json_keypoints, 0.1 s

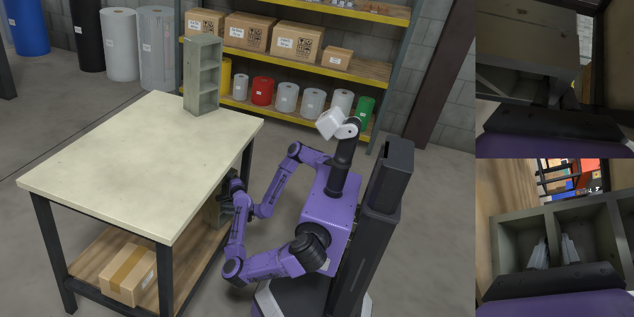R 540 -177 103, 94 35 0, 1 0 100, 28. L 537 -198 291, 68 -73 -3, 3 -1 100, 23. Camera 42 1116 1366, 27 -78 -57, -92 -38 8
{"right": {"points": [428.2, -220.0, 103.5, 540.3, -177.3, 78.9, 540.5, -177.5, 127.2]}, "left": {"points": [455.3, -110.4, 294.5, 537.7, -198.4, 312.7, 536.6, -197.9, 270.0]}}

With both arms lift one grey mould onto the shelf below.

{"right": {"points": [428.3, -220.3, 104.6, 540.5, -177.7, 85.5, 540.5, -177.7, 123.6]}, "left": {"points": [454.2, -110.3, 297.4, 536.1, -198.0, 307.6, 536.1, -198.0, 287.6]}}
